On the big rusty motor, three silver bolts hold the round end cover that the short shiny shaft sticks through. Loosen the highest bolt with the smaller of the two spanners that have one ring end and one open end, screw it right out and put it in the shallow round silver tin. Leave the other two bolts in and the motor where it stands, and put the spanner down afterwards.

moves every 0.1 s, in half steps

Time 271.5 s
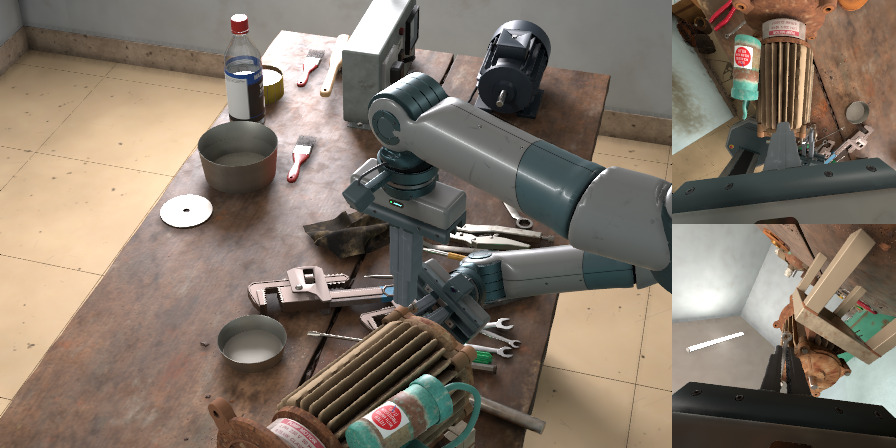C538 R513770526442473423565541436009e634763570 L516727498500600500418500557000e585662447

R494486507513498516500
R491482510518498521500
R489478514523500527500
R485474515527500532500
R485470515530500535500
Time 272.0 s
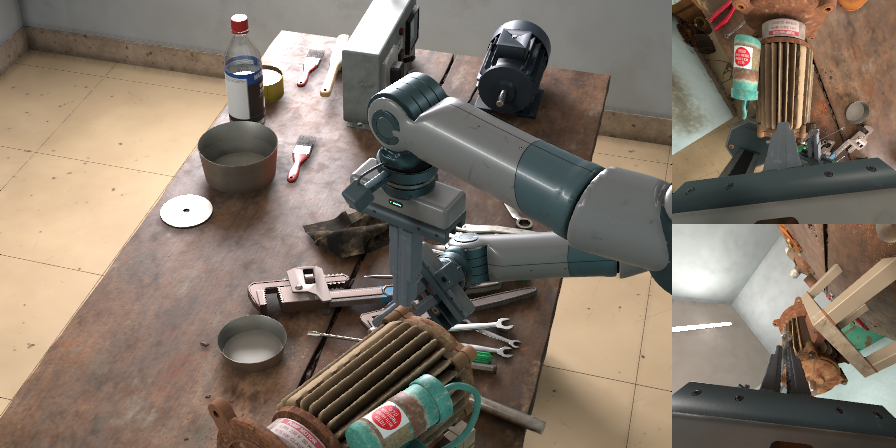C538 R510767529447477419557561445009e630763575 L516727498500600500418500557000e585662447

R485466515533500536500
R487464515533500536500
R488462512533500536500
R490462511531498537500
R491460508531498537500
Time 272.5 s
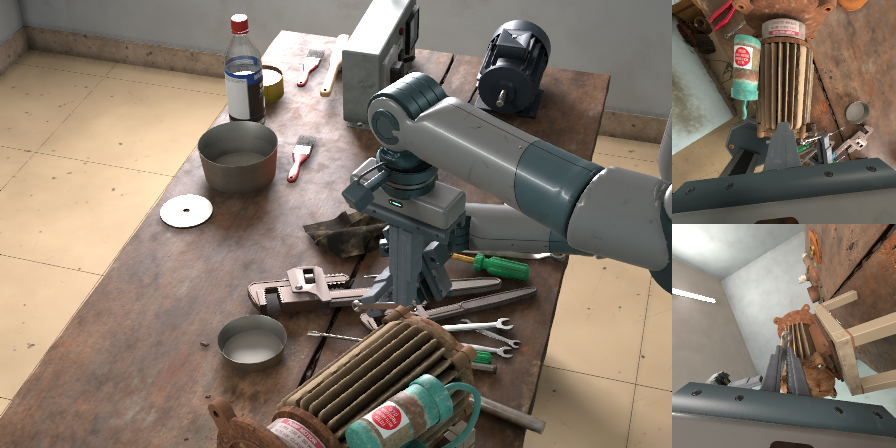C538 R506762533451484414540583462009e624763583 L516727498500600500418500557000e585662447

R494460507531498537500
R496460506530498535500
R497458503530498535500
R499458503533498536500
R503458501533498536500
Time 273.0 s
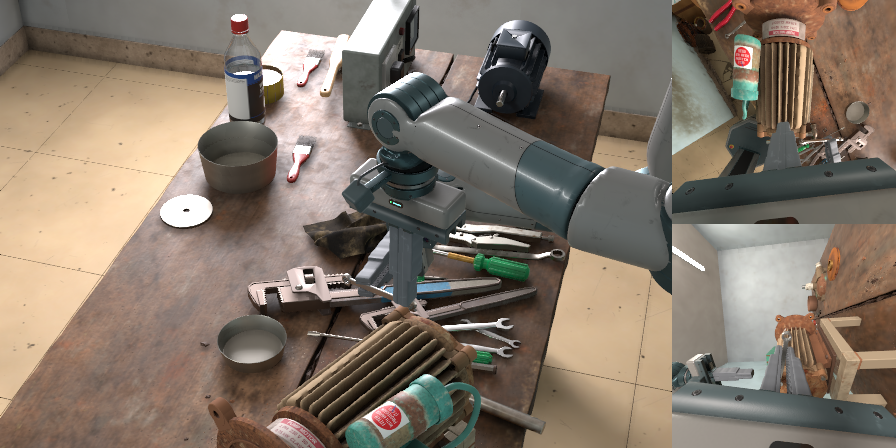C538 R504753535454495411514598487009e620763589 L516727498500600500418500557000e585662447

R504458498533498536500e482498519
R506458498530498535500
R507458495530498535500
R508460494530498535500
R511460491532498534500
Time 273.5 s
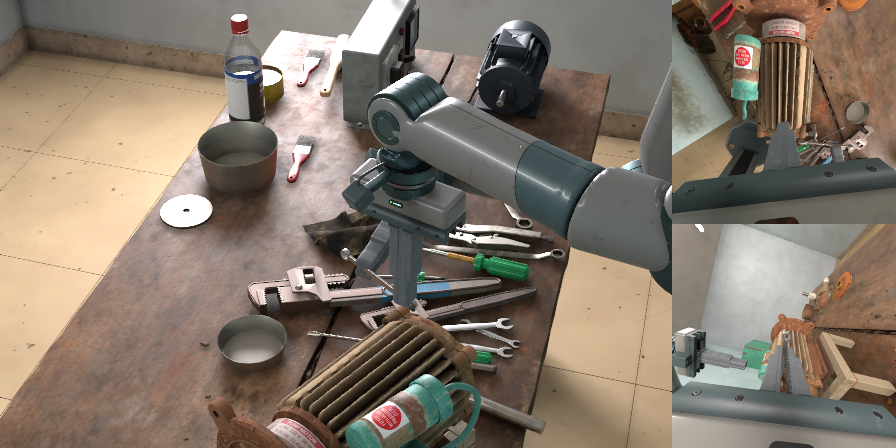C538 R504746535454505411488599512009e618763594 L516727498500600500418500557000e585662447

R513460490532498534500
R515462489532498534500
R516462487532498534500
R518464486532498534500e490496511
R520466485532498534500
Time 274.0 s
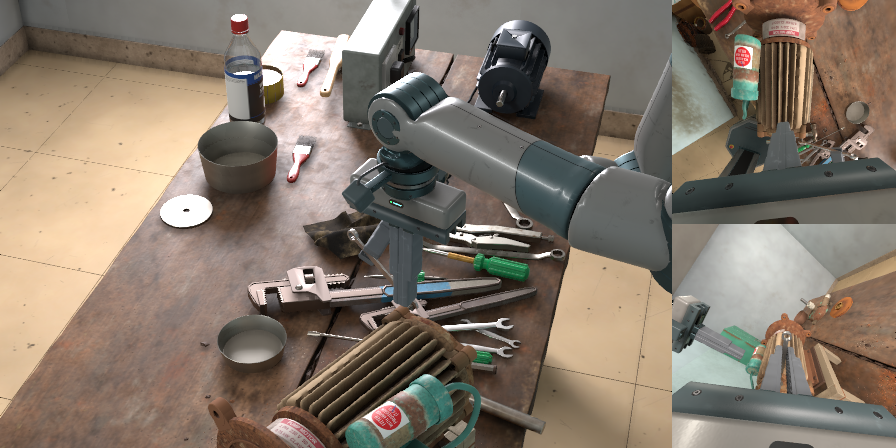C538 R506738533452516414464586536009e617762599 L516727498500600500418500557000e585662447

R521468482532498534500
R522470481532498534500
R522470481532498534500
R524472479532498534500
R525474478532498534500e496500502
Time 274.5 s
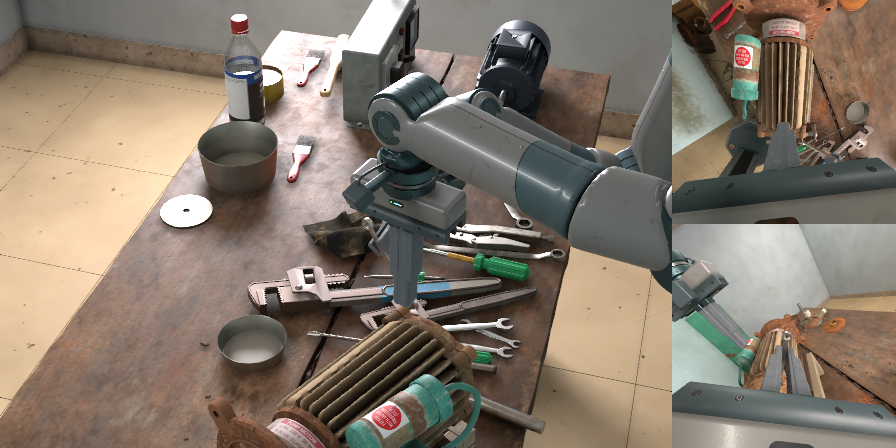C538 R510732529447524419445563555009e616761601 L516727498500600500418500557000e585662447

R527476477532498534500e499500498
R527480477532498534500e500502496
R529482476532498534500
R528484475532498534500
R528486475534498533500
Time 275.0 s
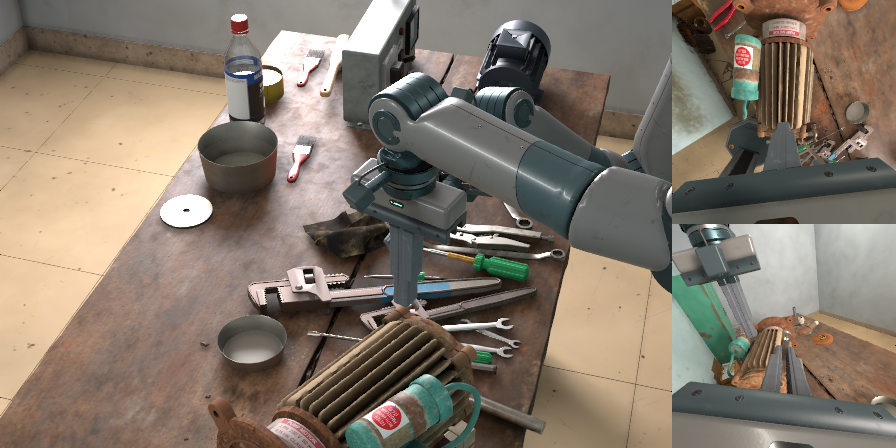C538 R515728524440528425433532567009e617762600 L516727498500600500418500557000e585662447

R530488474534498533500
R530492474534498533500
R530494474534498533500
R530496474534498533500e519504488
R530500474535498535500
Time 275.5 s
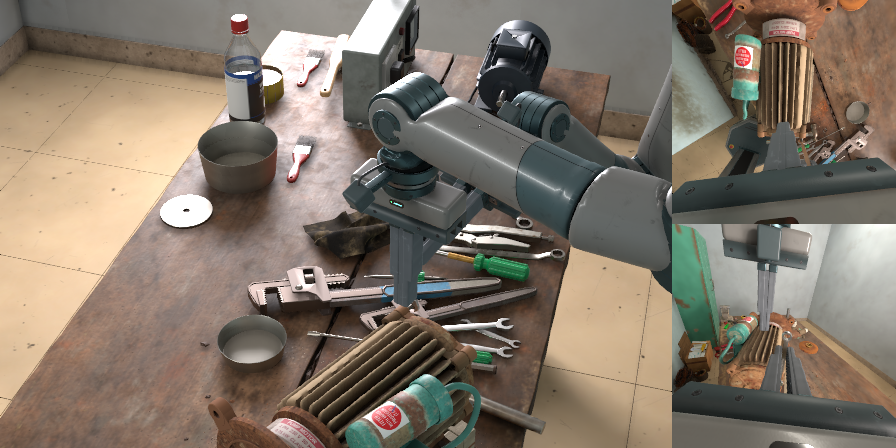C538 R520727519432530433429497570009e620762598 L516727498500600500418500557000e585662447

R530502474535498535500
R528504475535498535500
R526508475534498533500
R527510477534498533500
R527512477535500535500
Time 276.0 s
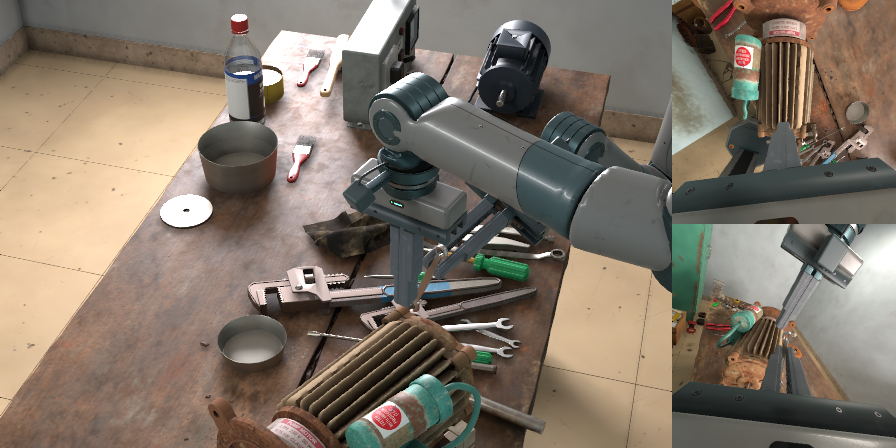C538 R526729514425528440434462565009e627763596 L516727498500600500418500557000e585662448

R527514477535500535500
R525518478535500535500
R524520479534498533500
R522522481534498533500
R521524482534500533500
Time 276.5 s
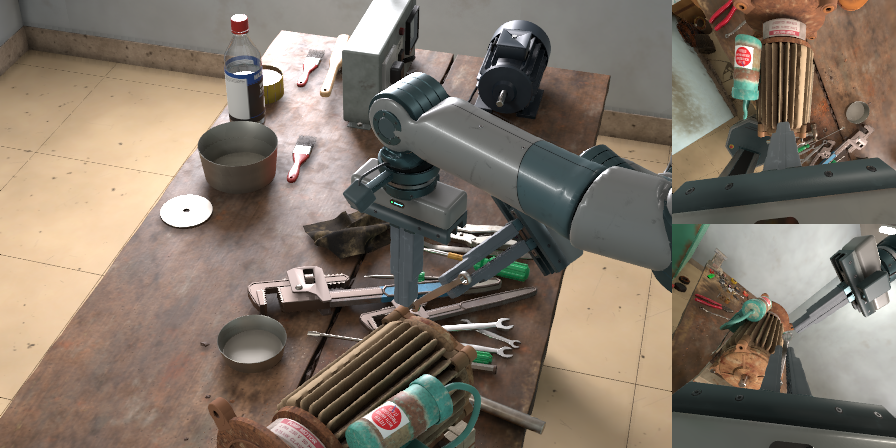C538 R530733510419522446446434553009e636763596 L516727498500600500418500557000e585662448

R519526483535500535500
R519528483535500535500
R516528487535500535500
R515530489534500533500
R513530490534500533500
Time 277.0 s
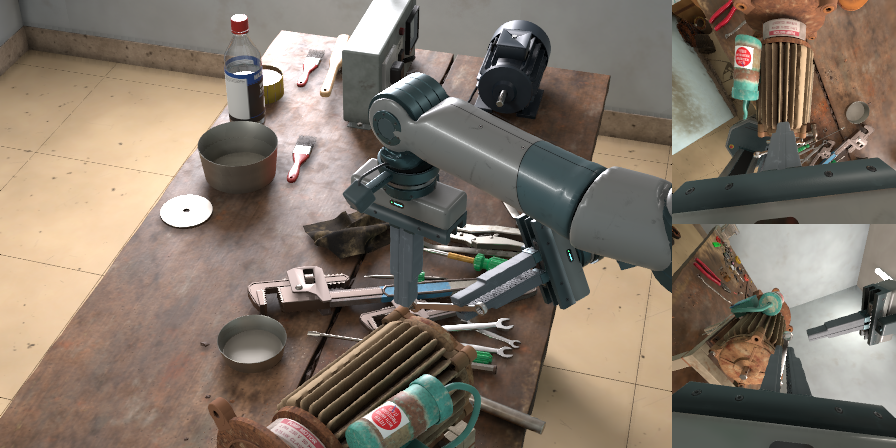C538 R534739506414513450469410532009e645762597 L516727498500600500418500557000e585662448

R511532491537500534500
R510534493537500534500
R507534495534500533500
R506530498531500530500
R503526501526502526500
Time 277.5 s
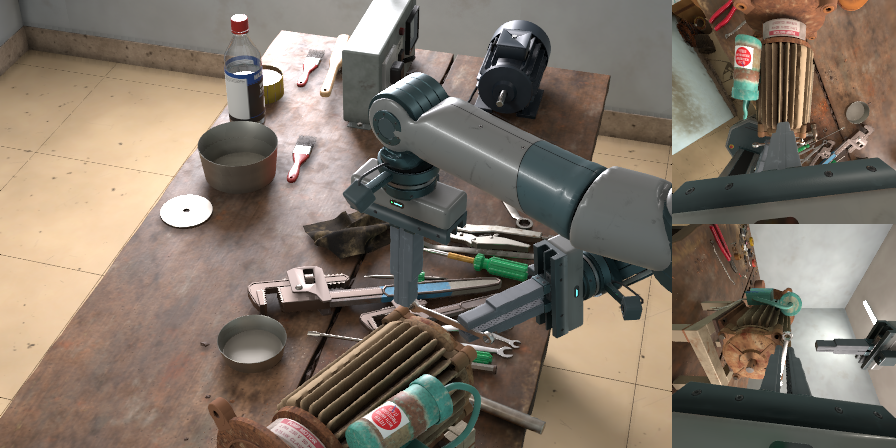C538 R535747504412503452492401508009e653761596 L516727498500600500418500557000e585662448

R503520501520502522500
R501512502515502515500
R501500502503502503500
R503488501492500491500
R507484497488500488500
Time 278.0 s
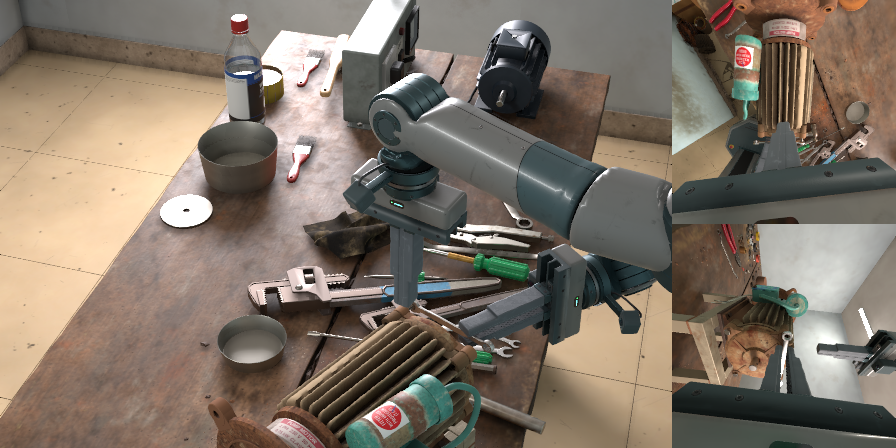C538 R535748504412502453496400504009e656761594 L516727498500600500418500557000e585662448

R510486493489500490500
R514492487
R517494484
R516498487
hold
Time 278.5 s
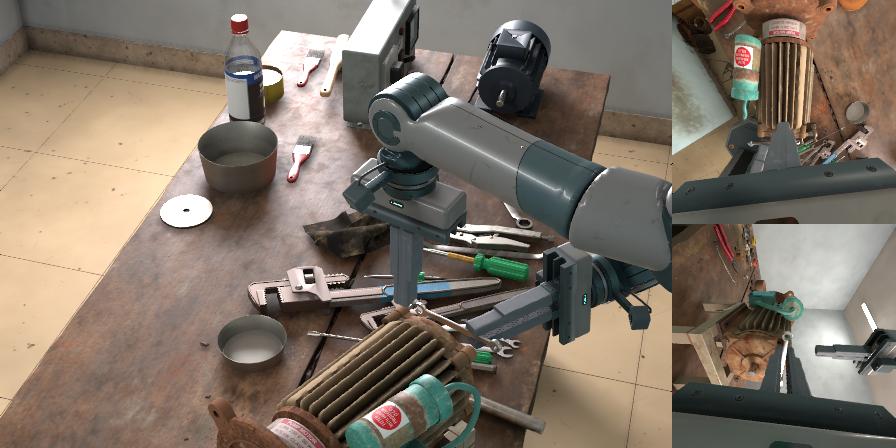C538 R538747502412503453492401508009e657761593 L516727498500600500418500557000e585662448

hold
hold
hold
R507484506488500488500
R511466510474500476500
R505446517457500457500
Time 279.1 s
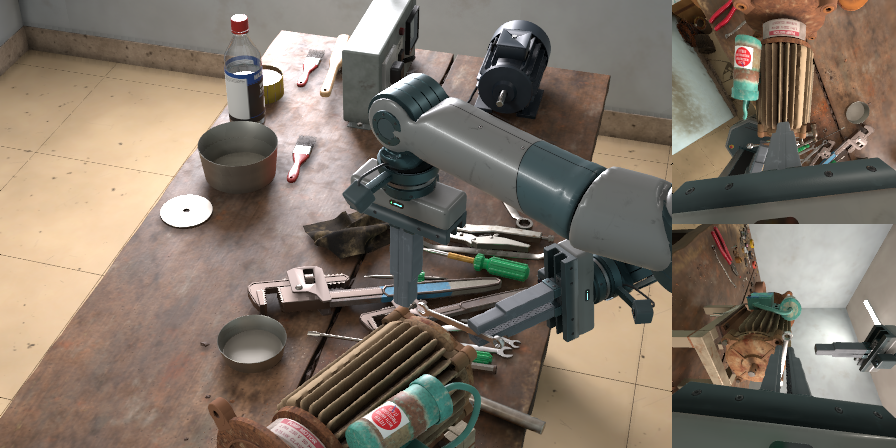C538 R538746502412505453489401511009e656761594 L516727498500600500418500557000e585662448

R490432522443500444500
R471420532426500425500e404516490
R456414543413500411500e380516476
R445418554406498405500e363510481
R438430564406498404500e357502492
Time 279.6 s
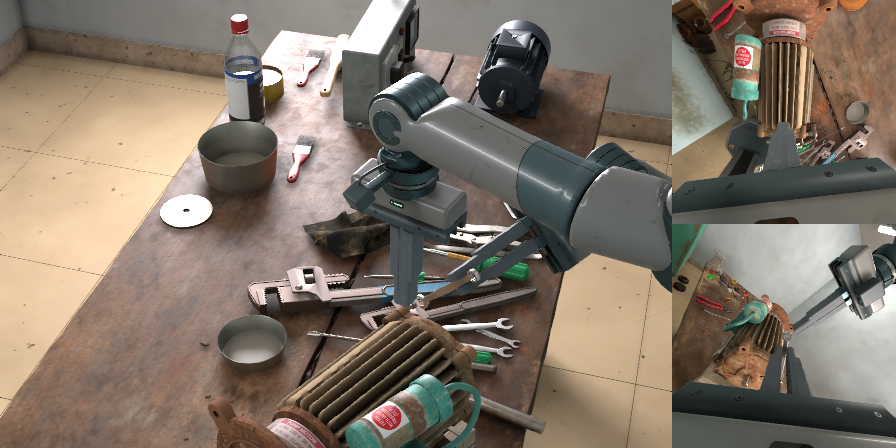C538 R531730511420524445442442558009e637764593 L516727498500600500418500557000e585662448

R432452573406498404500e370494511
R425472578406498404500e390488524
R422498582403498403500e421488528
R420520583402500401500e446490521
R427546578400502400500e470496506
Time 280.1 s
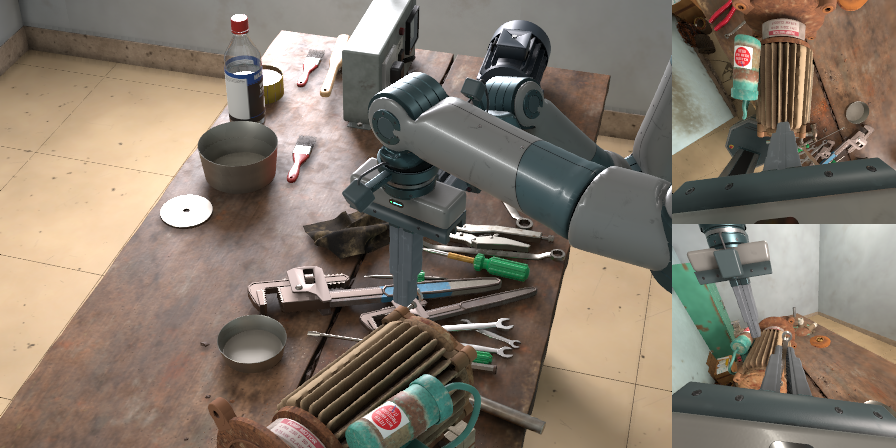C538 R515726527442529424433537565009e616762597 L516727498500600500418500557000e585662447

R435566570400502400500e486498489
R448586555400502400500e500504470
R460602544400502400500e506504454
R478614525400502400500e514506442
R494620507401502397500e521506432
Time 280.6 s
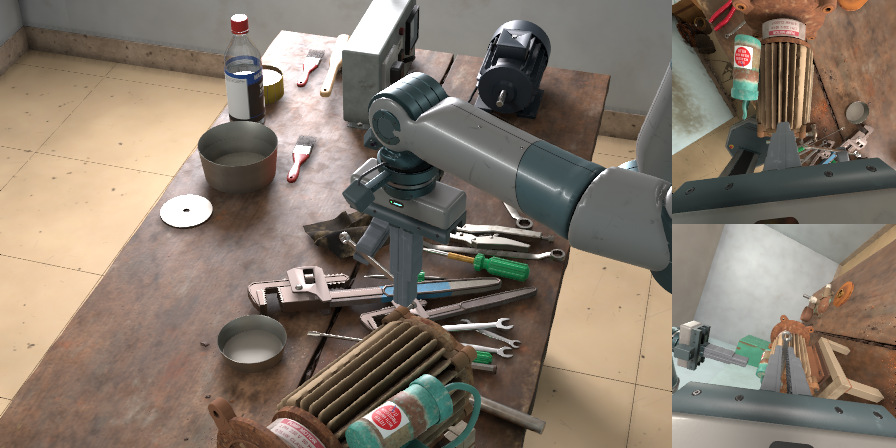C538 R503745539455504411489599510009e616762592 L516727498500600500418500557000e585662447

R516620487401502397500e532506423
R531616471401500399500e542504416
R543598459410500408500e549502418
R548578455421500419500e552498423
R545554458439500435500e548496435
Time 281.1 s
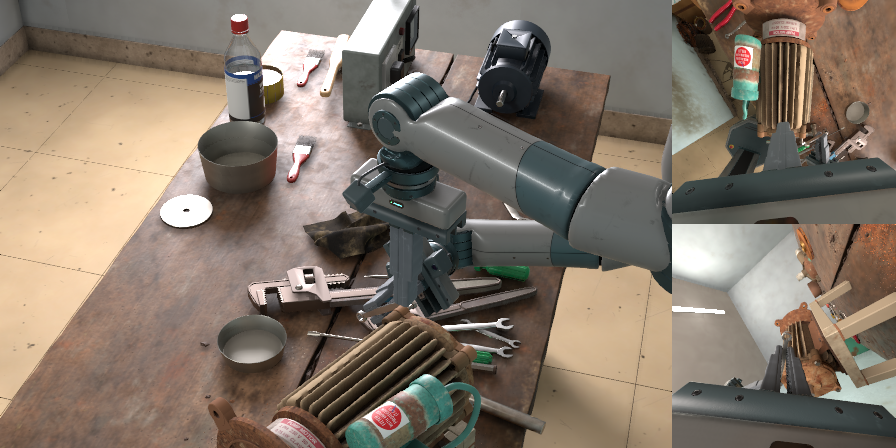C538 R507766534449478417549572451009e625763575 L516727498500600500418500557000e585662447

R538536466452500451500
R522518475471500469500
R507506482
R498498486
R495496489
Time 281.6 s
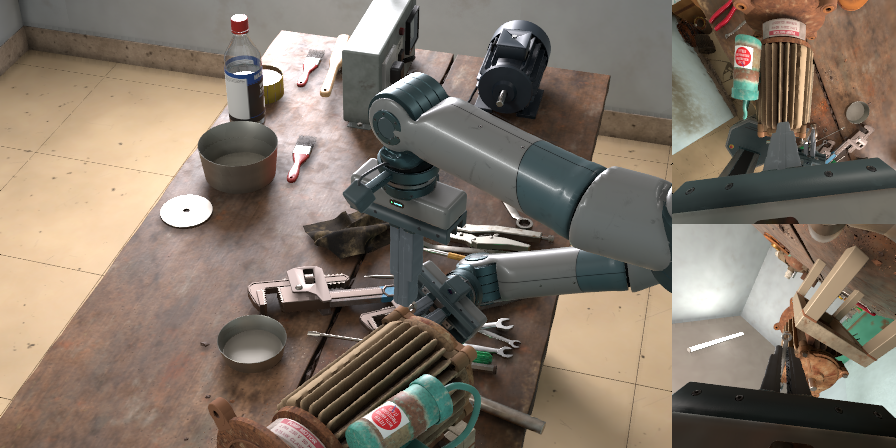C538 R512773528442472423566540436009e631762568 L516727498500600500418500557000e585662448

hold
hold
hold
R506492498
R508488494e506502508
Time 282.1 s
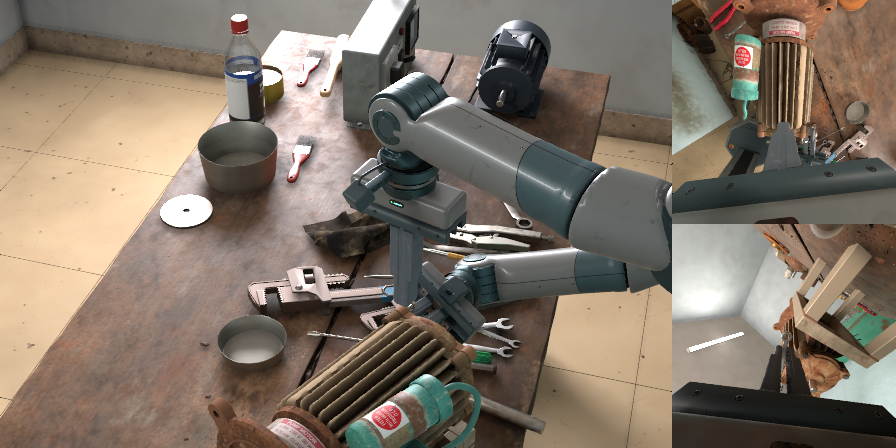C538 R512772527442472423566540436009e631762568 L516727498500600500418500557000e585662447

R509484492e511504515
R509482492e512504517
R509482492e508502509
R508484494
R504488498502500504500
